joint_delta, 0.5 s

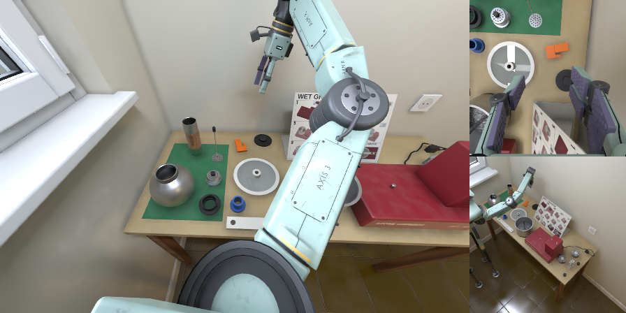R joints 34 114 -75 50 -65 113 -70, 811 -7 1111, -6 24 -97, 99 14 -3, 60. Torso joints 614. Base. Head 8 47. Camera 235 11 1344, 68 9 -73, 14 -99 0

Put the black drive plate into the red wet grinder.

R502432426539415409523500 B500500500 E501500
